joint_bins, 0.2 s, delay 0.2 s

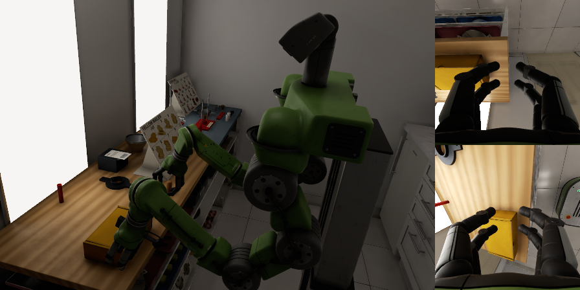R joints -6 -34 80 75 135 123 -38, 505 -167 168, 38 -1 -93, -93 0 -38, 39, tips 19 -27 146, 18 28 147, -18 28 147, -18 -28 146. L joints 3 -30 61 97 129 138 35, 461 211 155, 34 0 -94, 0 100 0, 27, tips 19 22 146, 18 -21 146, -18 -22 146, -18 21 147. Torso joints 739. Base. Camera 41 841 848, 23 -89 -40, -95 -29 8

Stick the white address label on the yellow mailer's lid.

129 129 128 127 129 128 128 80 128 128 128 128 128 128 128 128 128 128 128 128 127 129 128 127 127 128 129 55 128 128 128 128 128 128 128 128 128 128 128 128 128 131 126 122
